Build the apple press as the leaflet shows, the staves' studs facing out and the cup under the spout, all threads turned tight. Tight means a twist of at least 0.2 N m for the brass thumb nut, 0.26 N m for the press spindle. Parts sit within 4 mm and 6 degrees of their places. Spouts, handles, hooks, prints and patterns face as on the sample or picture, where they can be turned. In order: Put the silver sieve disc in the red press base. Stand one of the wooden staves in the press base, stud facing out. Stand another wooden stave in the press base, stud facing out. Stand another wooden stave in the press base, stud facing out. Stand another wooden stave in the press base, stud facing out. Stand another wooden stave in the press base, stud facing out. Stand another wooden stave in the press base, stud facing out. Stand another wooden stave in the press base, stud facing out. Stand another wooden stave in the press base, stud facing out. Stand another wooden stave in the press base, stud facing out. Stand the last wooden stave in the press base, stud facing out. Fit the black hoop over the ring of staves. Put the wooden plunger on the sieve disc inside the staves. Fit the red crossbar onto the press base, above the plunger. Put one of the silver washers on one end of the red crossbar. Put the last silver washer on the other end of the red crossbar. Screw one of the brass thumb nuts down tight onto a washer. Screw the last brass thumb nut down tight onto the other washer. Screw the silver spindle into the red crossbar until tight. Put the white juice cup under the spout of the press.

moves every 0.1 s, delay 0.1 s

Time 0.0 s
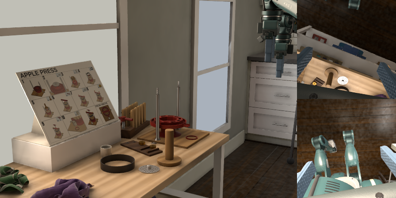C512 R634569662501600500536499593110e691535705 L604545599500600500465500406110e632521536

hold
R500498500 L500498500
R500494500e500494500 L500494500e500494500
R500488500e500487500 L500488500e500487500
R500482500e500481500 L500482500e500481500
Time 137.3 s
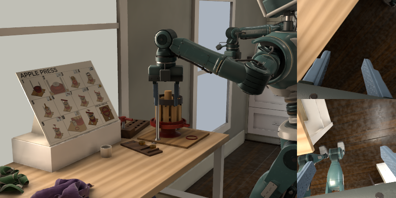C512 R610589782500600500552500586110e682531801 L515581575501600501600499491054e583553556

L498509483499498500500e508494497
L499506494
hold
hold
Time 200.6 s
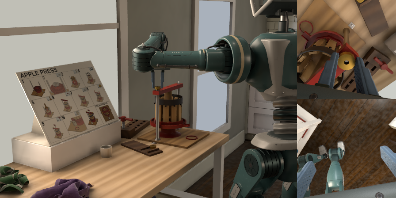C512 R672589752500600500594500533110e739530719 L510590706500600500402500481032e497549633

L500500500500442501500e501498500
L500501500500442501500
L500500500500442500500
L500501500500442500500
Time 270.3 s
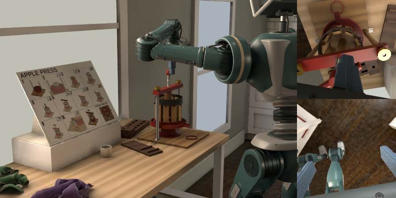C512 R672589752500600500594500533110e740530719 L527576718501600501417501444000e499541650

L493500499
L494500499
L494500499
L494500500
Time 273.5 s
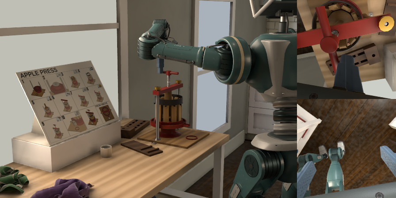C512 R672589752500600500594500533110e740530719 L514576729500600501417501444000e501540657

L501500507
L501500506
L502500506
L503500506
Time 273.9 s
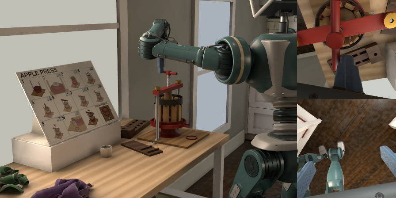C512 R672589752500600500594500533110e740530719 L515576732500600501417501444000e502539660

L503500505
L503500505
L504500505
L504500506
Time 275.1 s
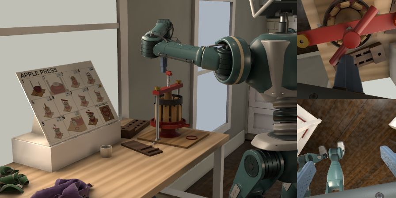C512 R672589751500600500594500533110e739530719 L518576736500600500417500444000e504539665

L511500507
L512500507
L501500501500500500500
hold
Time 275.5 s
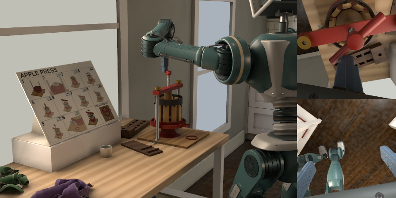C512 R672589751500600500594500533110e739530719 L520576736499600499417499444000e505539666

hold
hold
hold
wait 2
L501498501
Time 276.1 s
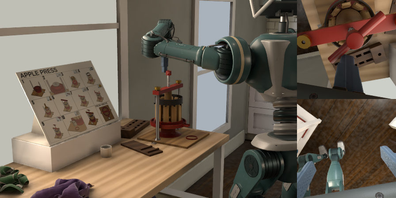C512 R672589752500600500594500533110e740530719 L519576736499600499417499444000e505539665

L498489499
L494480495
L483482480500496500500
L473491466500493500500
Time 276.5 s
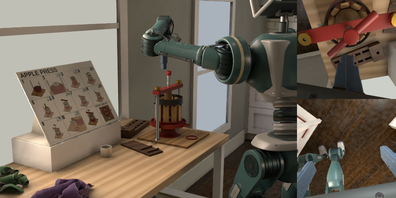C512 R672589752500600500594500533110e740530719 L516571733499600499418499443000e504537663

L466500457500491500500
L466506457500491500540
L468516459500491500540
L470525461500491500540
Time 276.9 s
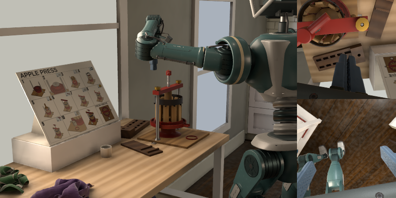C512 R672589752500600500594500533110e740530719 L504572718499600500425499434007e499540649

L472532463500491500540
L474534465500491500540
L474535466499491500539
L474535466500491499500
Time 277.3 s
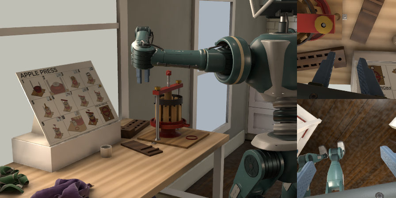C512 R672589752500600500594500533110e740530719 L492587700500600500436500423047e497547627

L473535466500490500500
L473535465500490500500
L474535466500491500500
L473535466500491500500
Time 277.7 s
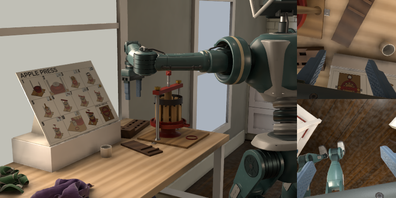C512 R672589752500600500594500533110e740530719 L481602686500600500447500415068e499550613

L473535466500491500500
L474534466500491500500
L474535465500491500500
L474535466501491500500
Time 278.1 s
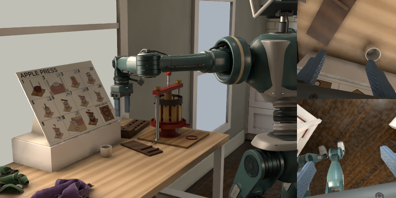C512 R672589752500600500594500533110e740530719 L470616671500600500458500409068e502550605

Re500500500 L474535466501491500500e504503489
L475533468500492501500
L481528477500494501500
L488522485500496500500
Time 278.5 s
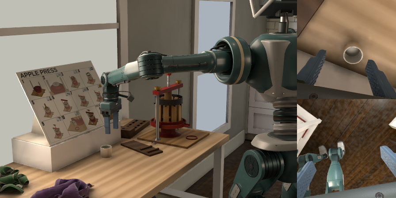C512 R672589752500600500594500533110e740530719 L460630658500600500469500405068e503551602

L495512494500498500500
hold
L500500500
hold
L499502500
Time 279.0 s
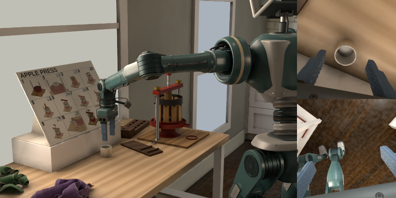C512 R672589752500600500594500533110e740530719 L459633657500600500471500404068e503551602

L496511501
L493521502
L493526503
L495526502
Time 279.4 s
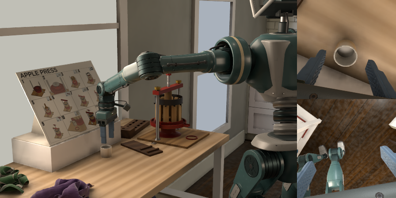C512 R672589752500600500594500533110e740530719 L457639657500600500471500404068e501552607

L497523501
L499519500
L500512500
hold
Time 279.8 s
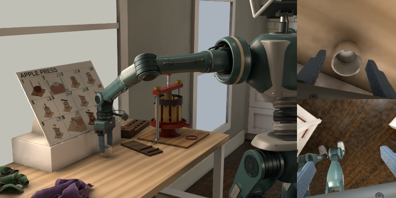C512 R672589752500600500594500533110e740530719 L456648657500600500470500404068e500553612

hold
L500499500500500500497
hold
hold
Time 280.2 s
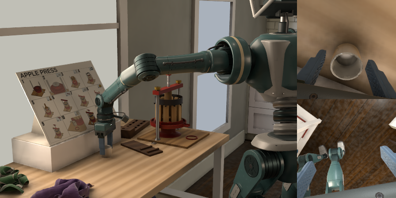C512 R672589752500600500594500533110e740530719 L456648657500600500470500404065e500553612

L500500500500500500497
hold
L500500500500500500497
hold
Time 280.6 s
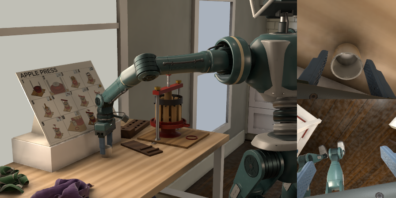C512 R672589752500600500594500533110e740530719 L456648658500600500470500404059e500553612

L500500500500500500497
hold
L500500500500500500497
hold
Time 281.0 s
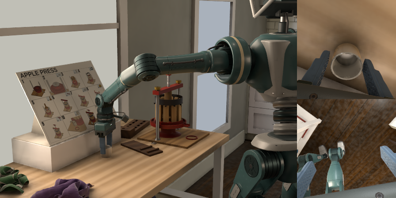C512 R672589752500600500594500533110e740530719 L456648658500600500470500404053e500553612

L500500500500500500497
hold
L500500500500500500497
hold
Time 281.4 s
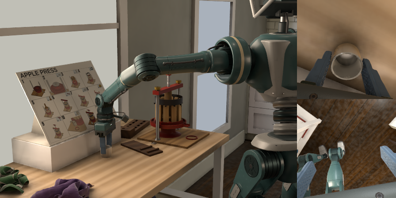C512 R672589752500600500594500533110e740530719 L456648658500600500470500404047e500553612

L500500500500500500497
hold
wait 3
L503490501
L510482504
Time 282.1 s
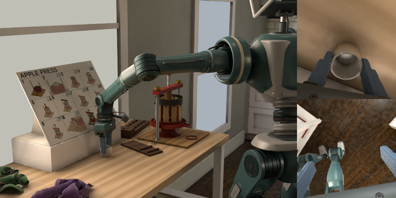C512 R672589752500600500594500533110e740530719 L456647658500600500470500404046e500553611

L526483510
L541492515499501500500
L549496519
L550497519
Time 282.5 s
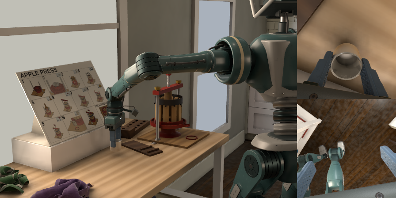C512 R672589752500600500594500533110e740530719 L471642664500600500470500405046e502551606

L550498519500501500500
L550498519
L550498520
L550499519500501499500
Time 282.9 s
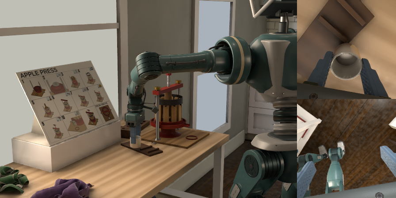C512 R672589752500600500594500533110e739530719 L491641672499600500469500405046e501551606

L551499520
L551499520500501500500
L550499519
L550499519500501500500e493505530
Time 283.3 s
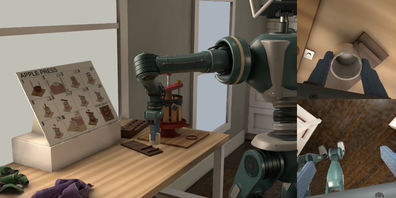C512 R672589752500600500594500533110e739530719 L510641679499600500467500405046e500553612

L549499520e494505536
L550499520500501500500e495505540
L548499518e498508542
L546499517500501499500e500506542
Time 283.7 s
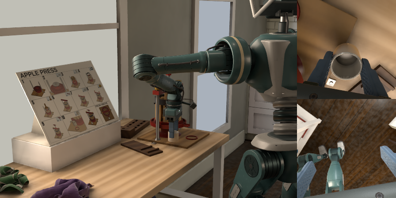C512 R672589752500600500594500533110e740530719 L533641689499600500466499406046e497556631

L537499514
L528499511
L514500505
L505500501
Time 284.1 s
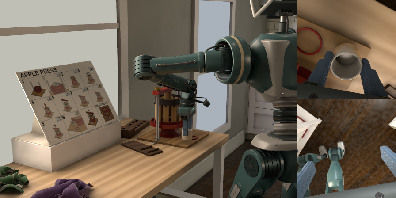C512 R672589752500600500594500533110e740530719 L545641694500600500466500406046e498558642

L500500500
hold
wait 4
L499501500
hold
